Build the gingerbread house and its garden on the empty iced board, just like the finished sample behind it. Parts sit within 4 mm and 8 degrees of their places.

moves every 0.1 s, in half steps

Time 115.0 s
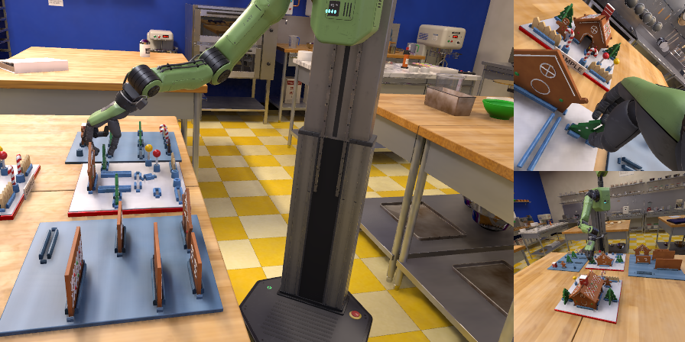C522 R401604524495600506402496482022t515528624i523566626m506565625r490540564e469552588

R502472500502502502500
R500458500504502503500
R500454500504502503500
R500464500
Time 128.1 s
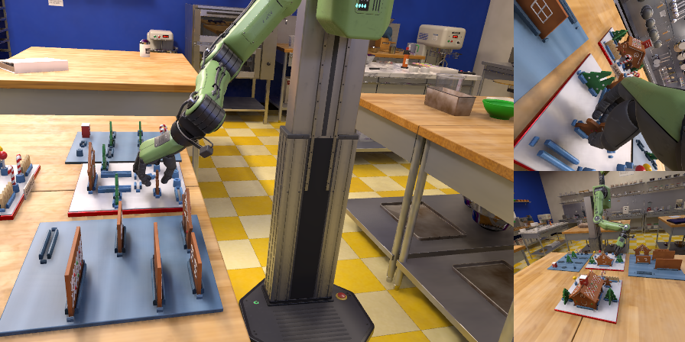C522 R444607487490591541402499478022t515528625i523566626m506565625r490540566e477544545

R502464498503500505500
R500452498503500507500
R496448501500500508500
R482454507495496513500
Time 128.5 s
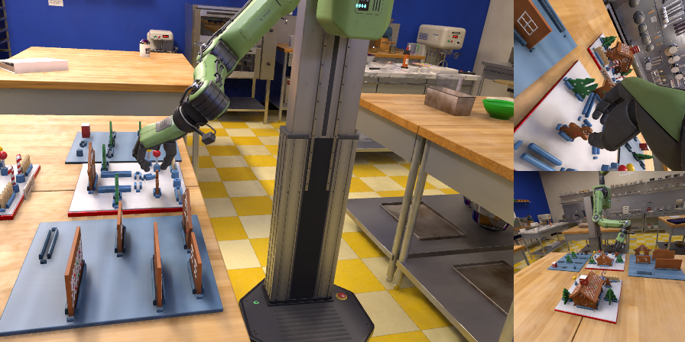C522 R443596487484590541403493478022t515528625i523566626m506565625r490540566e474542545

R469464514489492516500
R460472517484486519500
R458476514480480519500
R469478510481474515500
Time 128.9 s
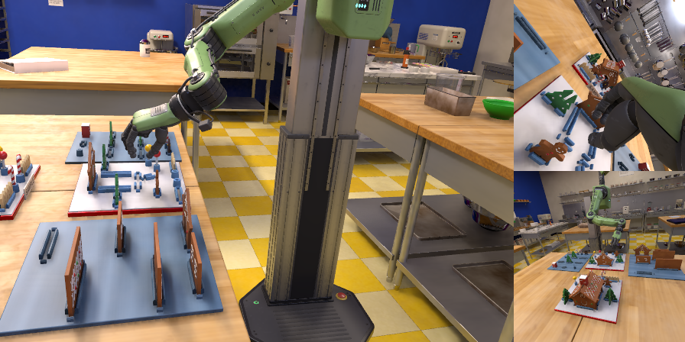C522 R435591489468591527408477468022t515528625i523566626m506565625r490540566e465534555

R483478505482470511500
R498480502486466508500
R508484500491464502500
R523490498494464499500
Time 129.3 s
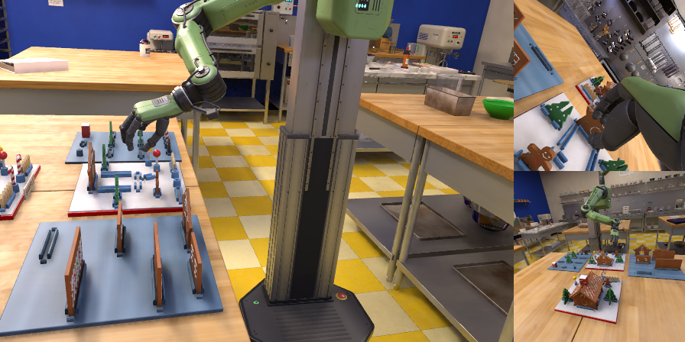C522 R434587489459591509420470448022t515528625i523566626m506565625r490540566e454520562

R535494499499464496500
R544498503502464492500
R554504506504466491500
R562510514509466487500
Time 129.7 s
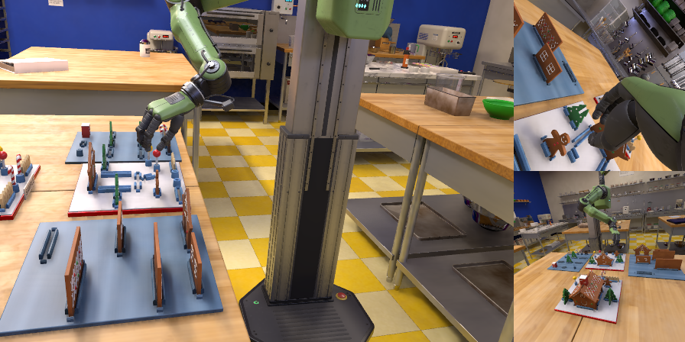C522 R445586489464593501435475428022t515528625i523566626m506565625r490540566e449506561

R565514521509468485500
R564514527509472483500
R559514530511476484500
R542512525511482488500
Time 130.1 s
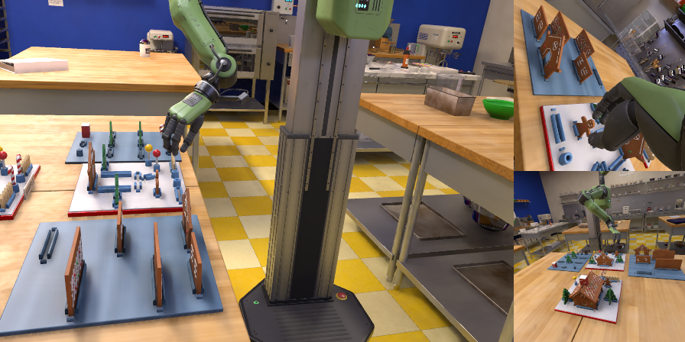C522 R458589495474597501449487415022t515528625i523566626m506565625r490540566e446494554

R524510515506492491500e503460452
R511506508503498494500e502478470
Re502492488
hold
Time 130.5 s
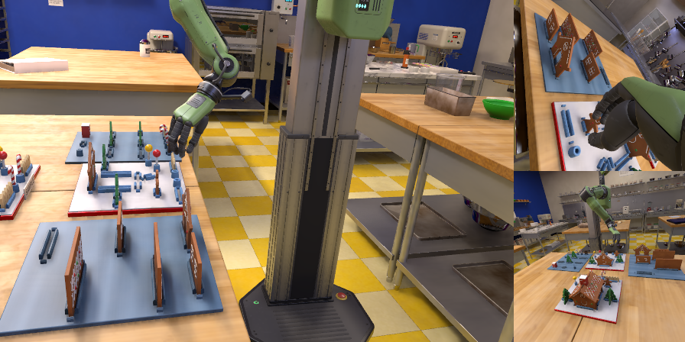C522 R460590496477597503450491414022t515528625i523566626m506565625r490540566e447489548

hold
hold
B500500494
B500500484
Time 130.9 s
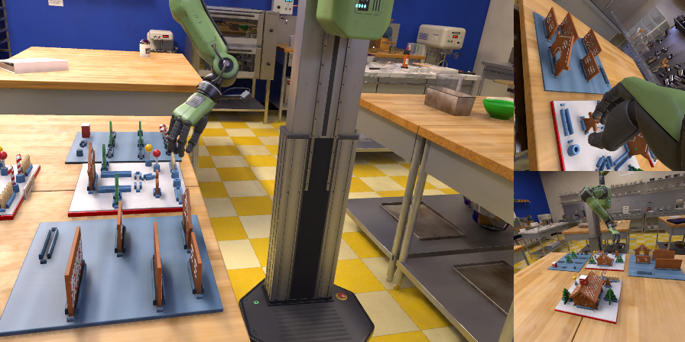C522 R459590497477597503450491414022t515528625i523566626m506565625r490540566e446489548

B500500472
B500500461
R498500502 B500500450
R498500502 B500500441
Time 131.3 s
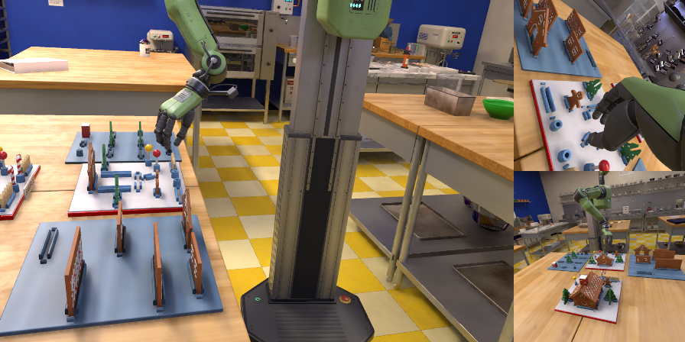C522 R448590512478597506439491421022t515528625i523566626m506565625r490540566e443489561

B500500435
B500500429
B500500424
R502498502 B500500422
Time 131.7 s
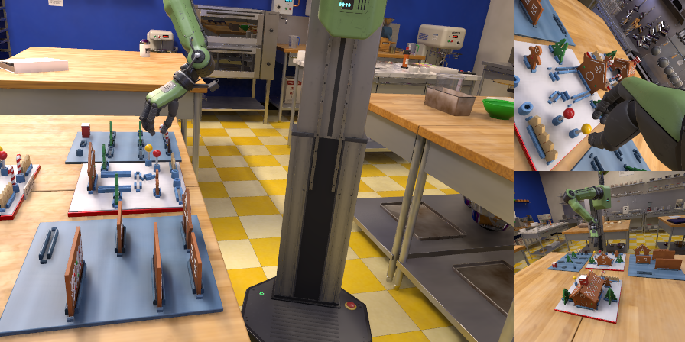C522 R434590540479597511423491436022t515528625i523566626m506565625r490540566e439488587

B500500421
B500500422
B500500424
B500500428
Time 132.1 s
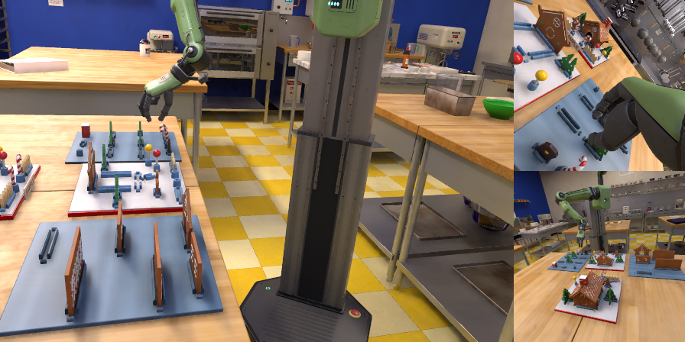C522 R426590572482597515411491456022t515528625i523566626m506565625r490540566e442488617

B500500435
B500500442
B500500451
Re503504507 B500500462
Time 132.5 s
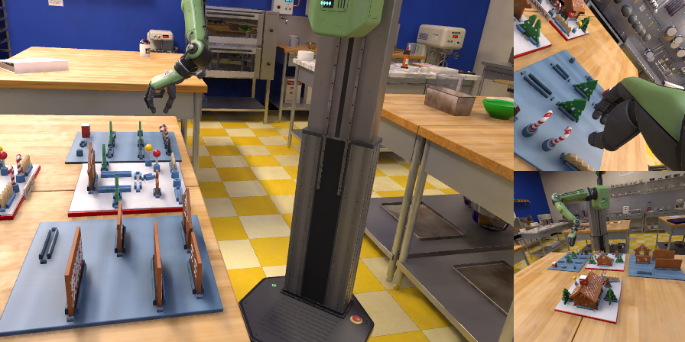C522 R425590596485597518405491471022t515528625i523566626m506565625r490540566e449488639

B500500473
R500500498 B500500484
R499500496e503504505
Re500502500
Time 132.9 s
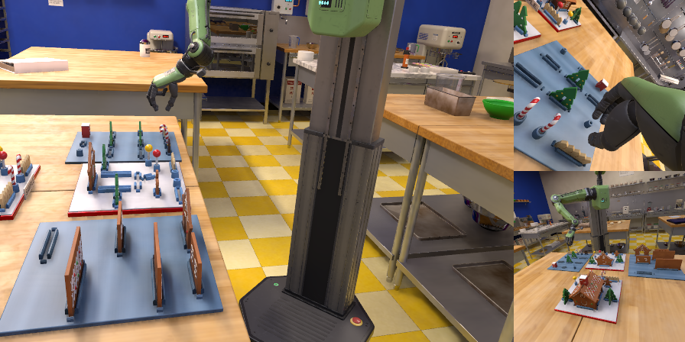C522 R425590601486597518404491475022t515528625i523566626m506565625r490540566e453489647

hold
hold
hold
hold
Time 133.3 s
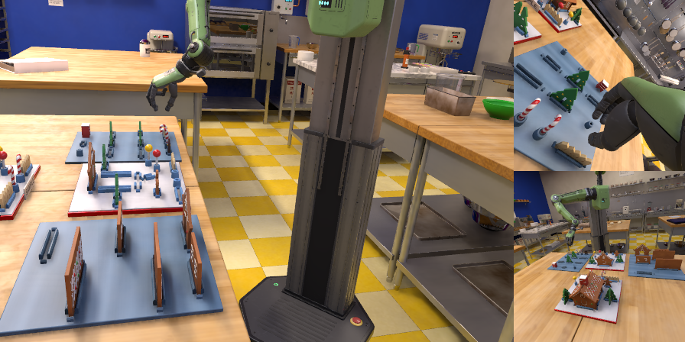C522 R425590601486597518404491475022t515528625i523566626m506565625r490540566e453489647

R500504502
R501512506500500498500
R502526513501500496500
R502540519501500494500
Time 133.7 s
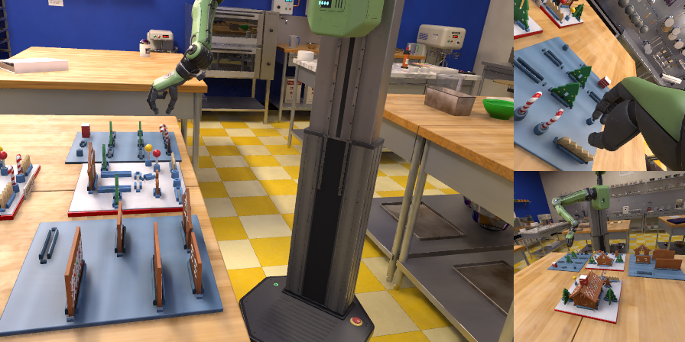C522 R425594603488597519404493475022t515528625i523566626m506565625r490540566e459495653

R506554524501500494500
R503562525502500492500
R503558517503500494500
R501546506505500497500
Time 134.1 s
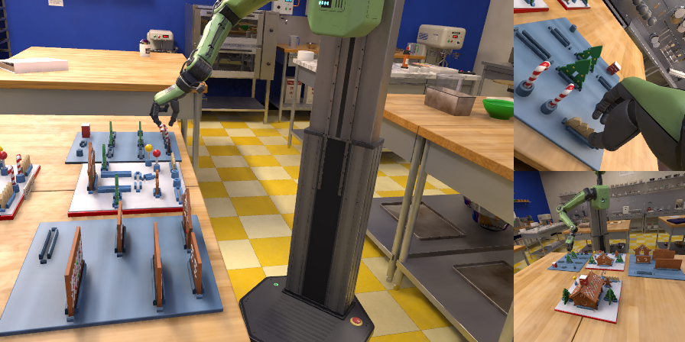C522 R427607608492598521403498475022t515528625i523566626m506565625r490540566e474513660

R498536500502500498500
R498528500500500498500
R500514500
R500504500
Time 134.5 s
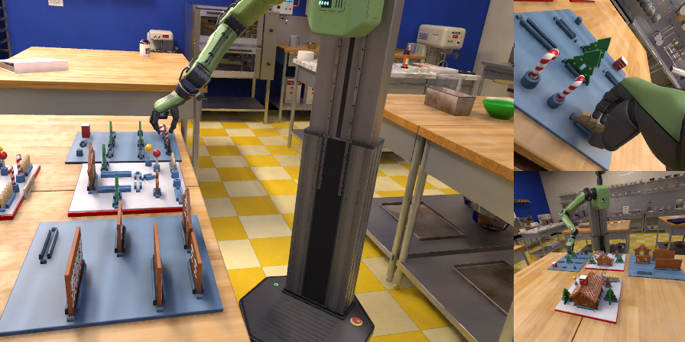C522 R427612608494598521403499475022t515528625i523566626m506565625r490540566e480522660

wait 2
Rt500506499i501495499m500496500
Rt500507500i501494500m500495500
hold
Rt500505500i500495500m500495500
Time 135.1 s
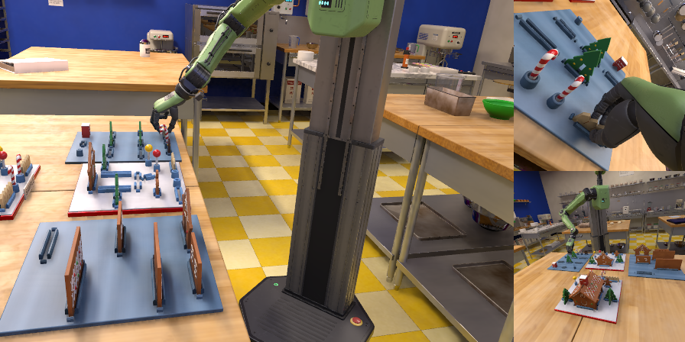C522 R426612608494598521403499475012t515534625i524560626m506561625r490540566e480522660

Rt500505500i500494500m500495500
Rt500505500i500494500m500495500
Rt500505500i500494500m500495500
Rt500501499i499499499m500495500
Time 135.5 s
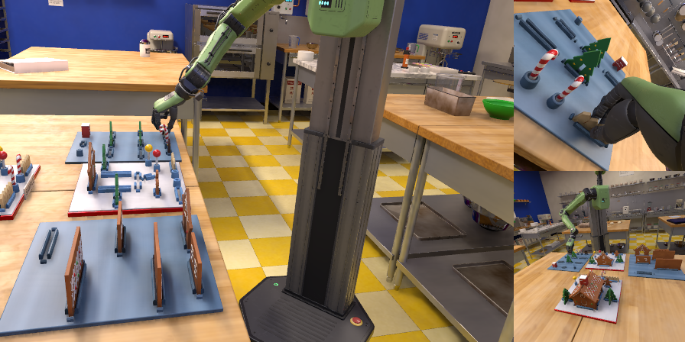C522 R426612608494598521403499475003t515537625i525555626m506556626r490540566e480522660

Rt501508498i499496499m500498499
Rt502516494i498493497m500496497r500500498
Rt502523491i498490496m500493495r500500497
Rt502522491i497489495m499491495
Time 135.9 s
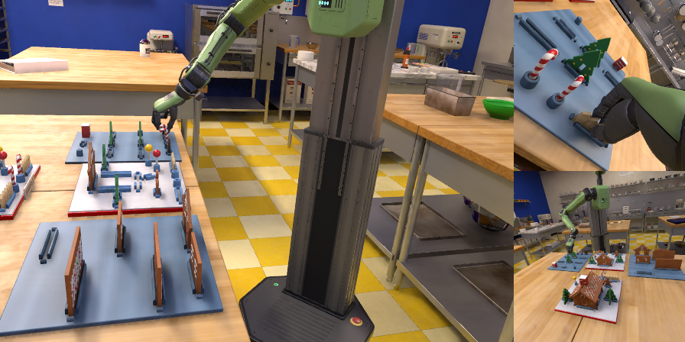C522 R426612608494598521403499475001t515539625i524555626m506556625r490540564e480522660

R500498498m499491495r500500497
R500488498r500500497
R500478500500500502500
R500470498500502502500r500500497
